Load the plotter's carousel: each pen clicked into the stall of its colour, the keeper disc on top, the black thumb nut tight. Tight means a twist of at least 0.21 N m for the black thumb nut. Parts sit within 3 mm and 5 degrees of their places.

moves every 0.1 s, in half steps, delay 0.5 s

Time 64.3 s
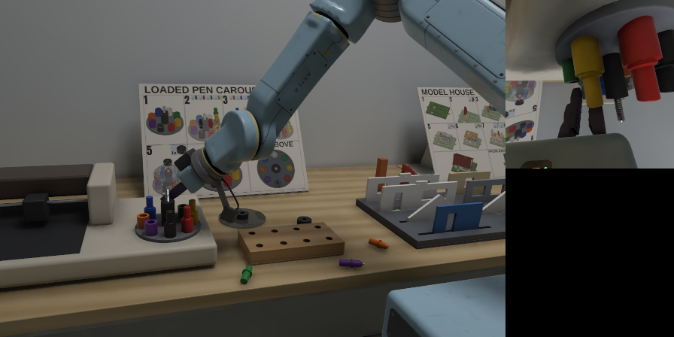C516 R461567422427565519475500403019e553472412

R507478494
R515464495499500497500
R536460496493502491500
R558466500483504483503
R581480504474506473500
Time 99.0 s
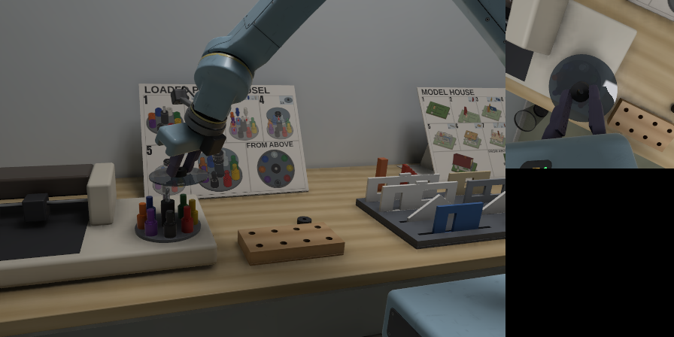C516 R469553419462587530562500578026e547456380

R502532501
R500526500
R500518500
R500510500
hold
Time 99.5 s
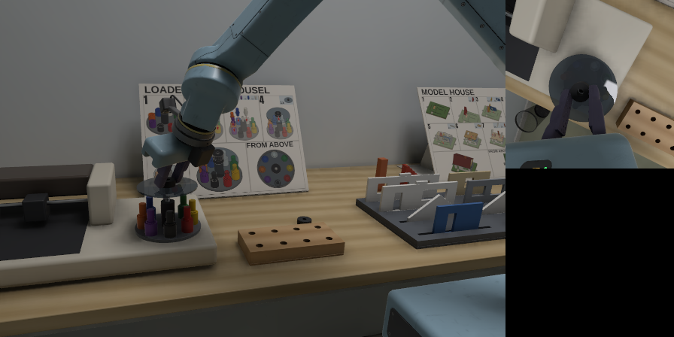C516 R466557416462587530562500578026e543459379

R500502500
hold
R500502500501500498513
hold
hold
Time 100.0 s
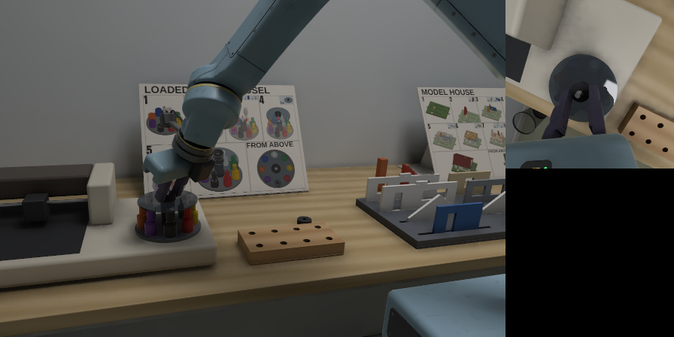C516 R466562416462587530562500578026e541461378

hold
R500496500
R503476503
R508456507497502501500e528478504
R531452515491512501500e542470513
R558464521484526498500
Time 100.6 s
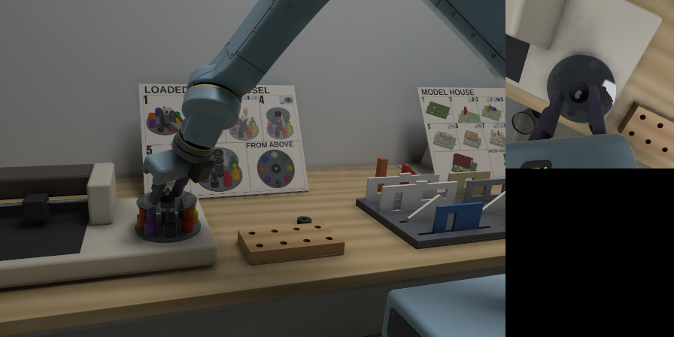C516 R466563416463588531562499578039e540461378

R589482535475538497500
R607500539471546498500
R616512543472550496500
R615518542472550494500
R616524543475550493500
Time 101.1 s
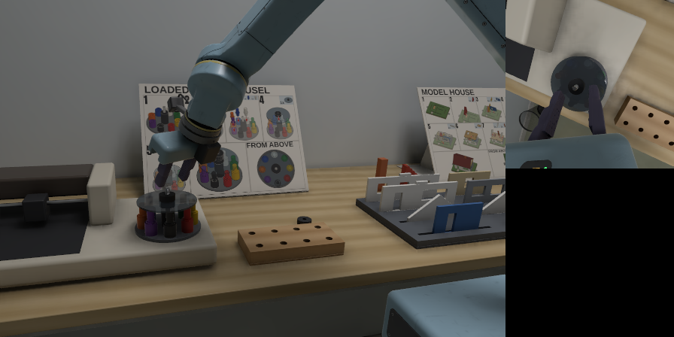C516 R473554419466589528570504572039e549455381

R616528543476550491500
R613534539476552489500e531502533
R613542541477556487500
R603556538480560486500
R586566532482560485500
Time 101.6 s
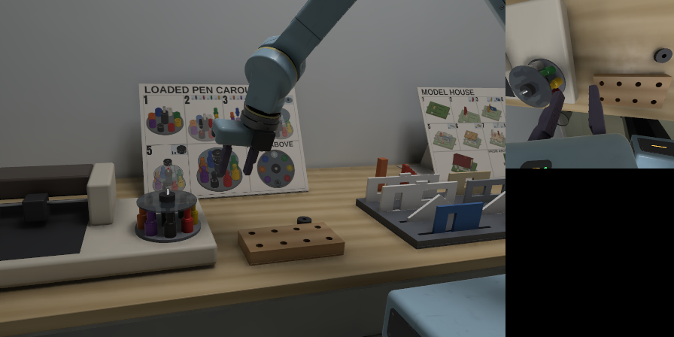C516 R501556429478596518592514536039e562450390

R554562520488544487500
R524548509492524493500
R506526502497510497500
R502510501
hold
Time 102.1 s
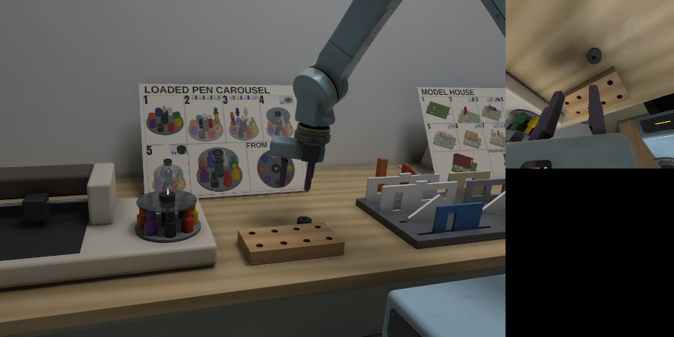C516 R533570441496600503597504476039e569454403

hold
R497520501
R497542501
R499548502
R500538500
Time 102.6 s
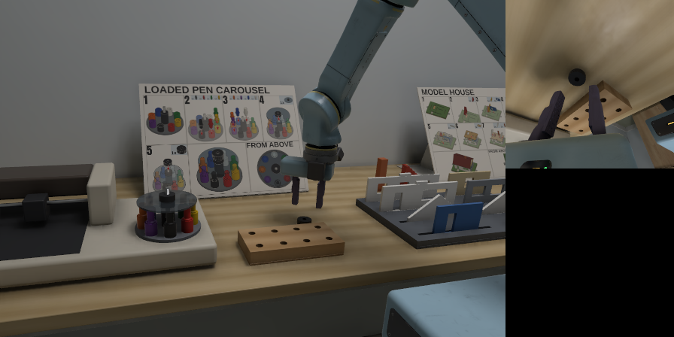C516 R536577442500600500593500464039e566458407

R497526501
R493518502
R493508502
R493502502
hold
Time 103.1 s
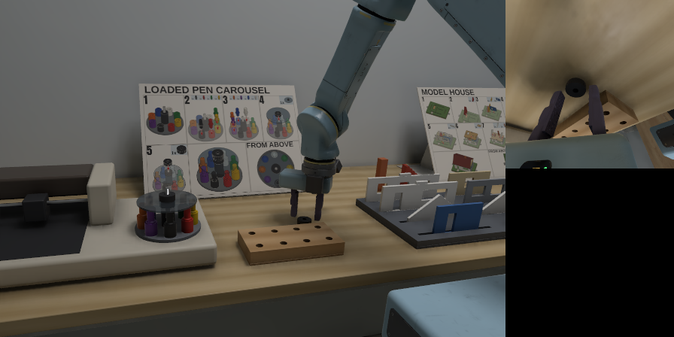C516 R536586442500600500594500465039e563464412

hold
R500500500500500500461
hold
hold
hold
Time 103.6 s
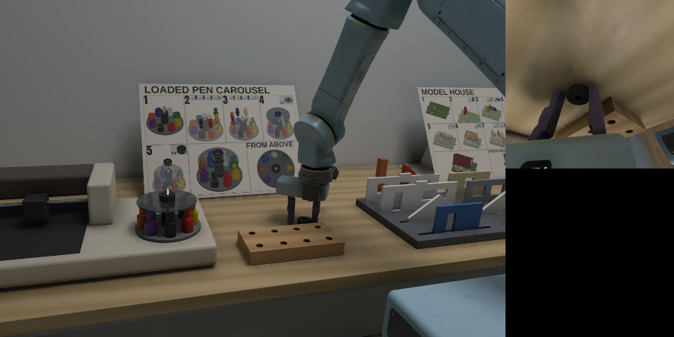C516 R534588443500600500594500465039e561466413

hold
hold
hold
hold
R498472499
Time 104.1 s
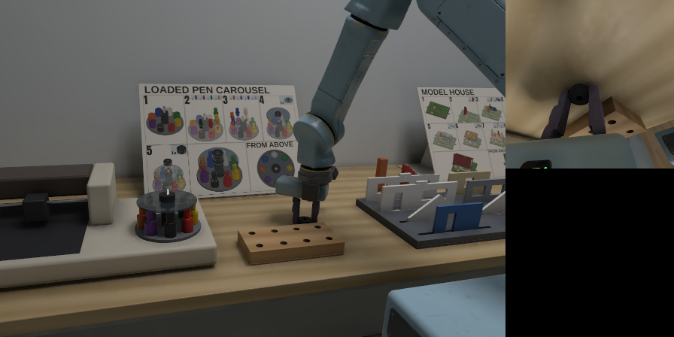C516 R534588443500600500594500465027e561466413

R492444497500498500500e512464468
R473416488500490500500
R450400480500480500500
R430402470500474500500
R413416464500470500500
R402432460500468500500
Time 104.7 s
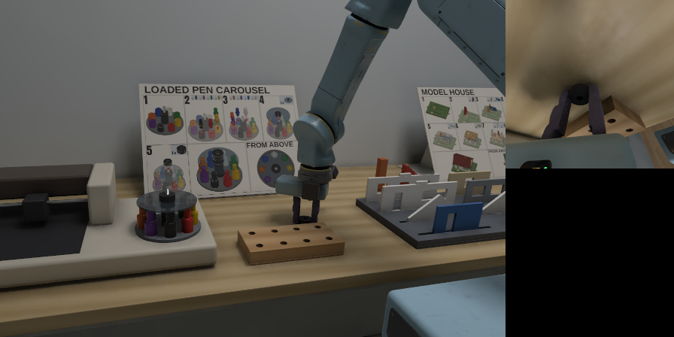C516 R534584443500600500594500465027e563462410

R396440458500466500500
R392450456500464500500
R391460456498464499500e452520480
R389468453500462500500
R387474452500460500500
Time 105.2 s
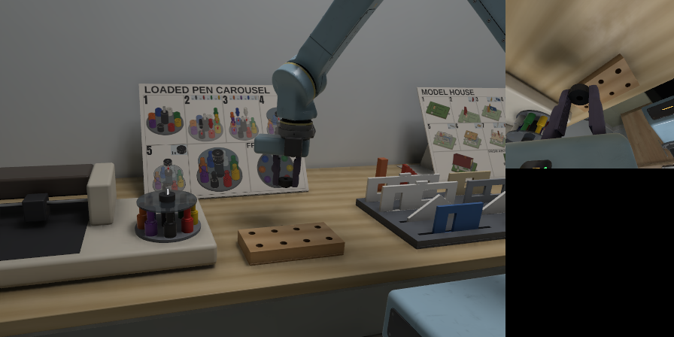C516 R516560436500600500599500486027e563453397

R391486456500458500500
R394498459500454500500
R426516471500462500500
R462528486499476502500
R489522496499490502500
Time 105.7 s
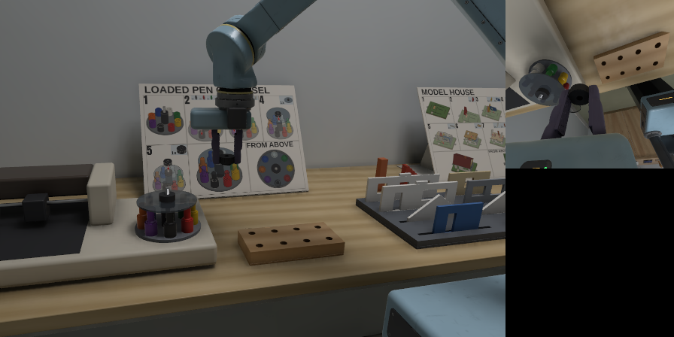C516 R487548423500600500598500521027e550459392

hold
hold
hold
hold
hold
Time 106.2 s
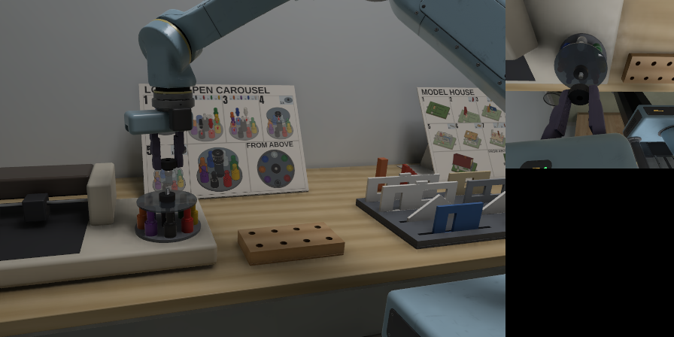C516 R467551415500600500586500550027e539469392

R500514500
R502526501
R502528501
R500522500
R500518500
R500516500
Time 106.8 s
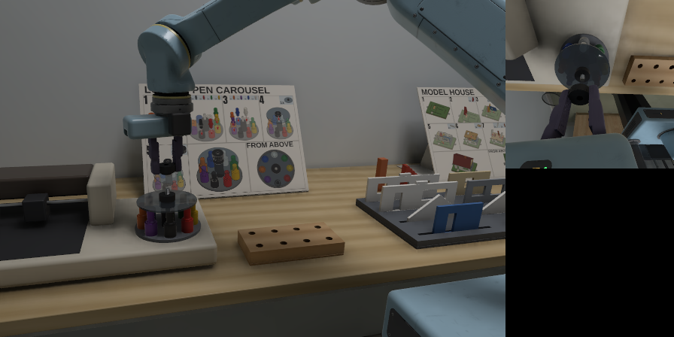C516 R467552415500600500586500550027e539469392

R500512500
R500510500
hold
hold
R501502498500530500500
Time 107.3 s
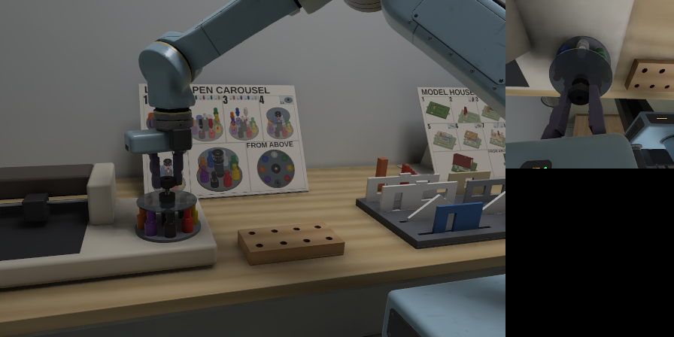C516 R467558415500600500586500550027e538472393

R503502492500564500500
R503502491500588500500e489490466
R502504488501602498500
R500504489501604498500
R498504489501608498500
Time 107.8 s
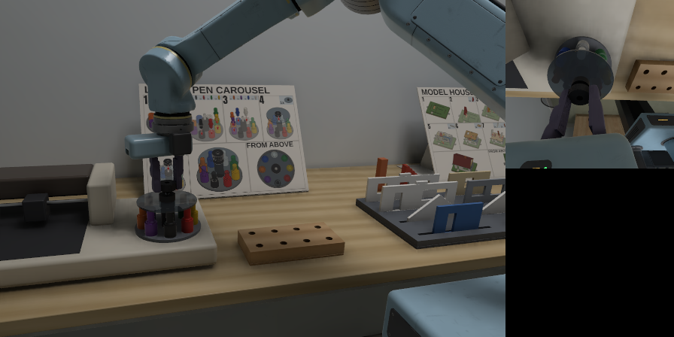C516 R467559414500600500590500543027e538472393

R495504490501608498500
R493504491501608498500
R492504493501608498500
R491504497501608498500e476512461
R490504498499606497500e475516463
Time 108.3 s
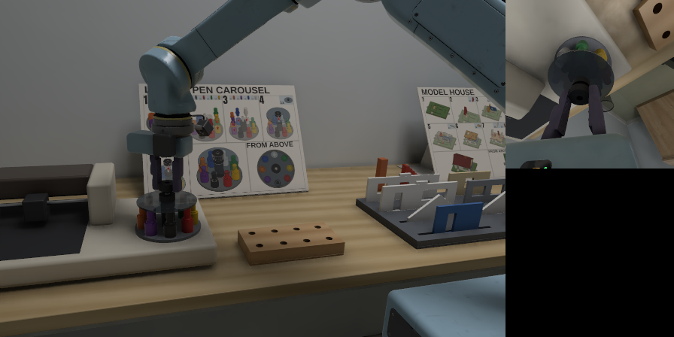C516 R467559411500600500589500454027e535470384

R489504500499606497500
R489504502499608497500
R490504505499608497500
R490504509499608497500
R492504510499606497500
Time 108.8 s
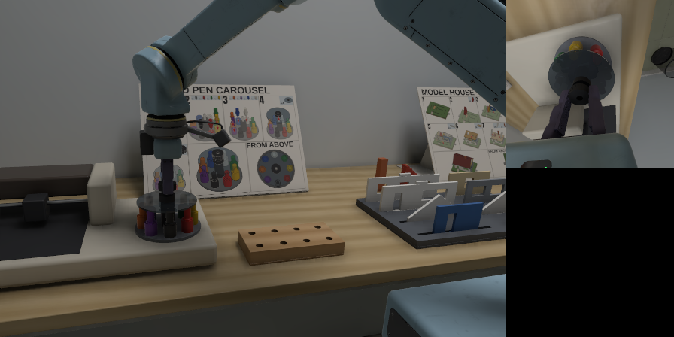C516 R465559410499600500509500400027e529472374

R495504513499604497500e477530477
R497504514499606497500
R499504515499606497500
R501504515499606497500
R503504514499606497500
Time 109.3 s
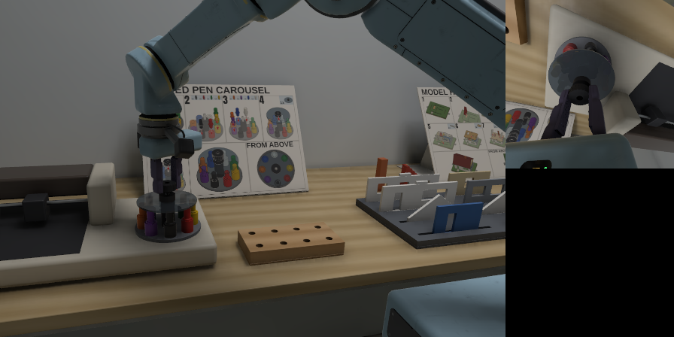C516 R462559411499600501420500440027e524477367

R505504515499606497500
R508504514498608499500e482530480
R510504512498606499500
R511504510499606497500
R512504509499608497500
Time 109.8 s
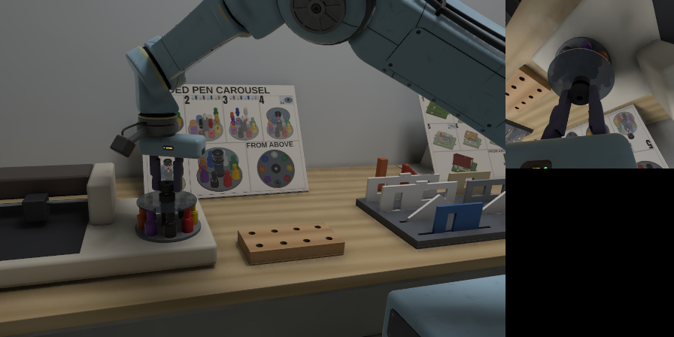C516 R461559414499600501406499535027e519483361

R512504507498606499500
R513504505498606499500
R512504502499606497500e484538475
R511504500499604497500
R509504499500594500500
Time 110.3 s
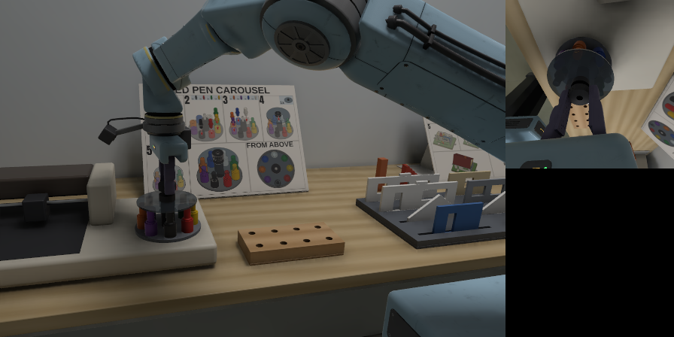C516 R464559416500600500480500598027e515490355

R506504500500578500500
R504504501500546500500
R502504505500516500500
hold
hold
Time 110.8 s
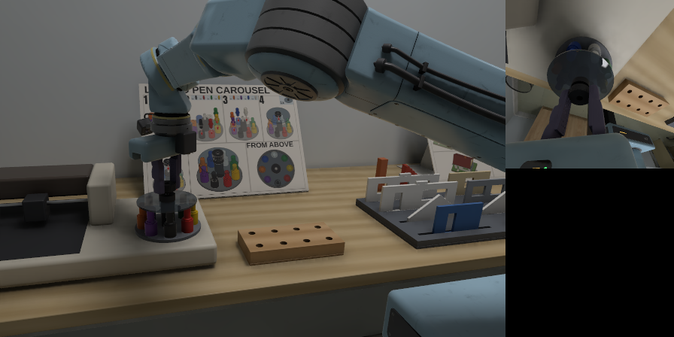C516 R467560415500600500568500573027e512498347

R500504506501500498511
hold
hold
hold
R502498501499496502500
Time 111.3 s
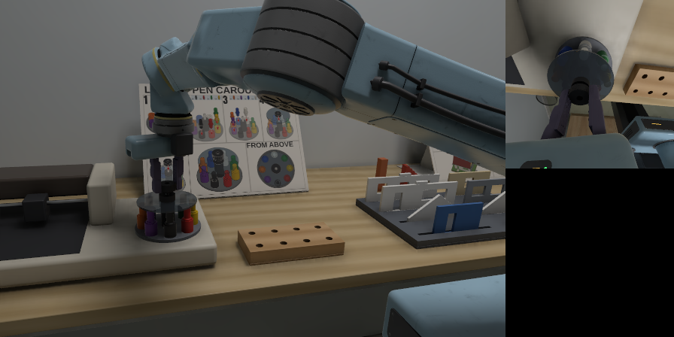C516 R467560414500600500582500558027e511500346

R507498505500490500500
R506498507500472500500
R497500508500448500500
R491500507500424500500
R486500508500406500500
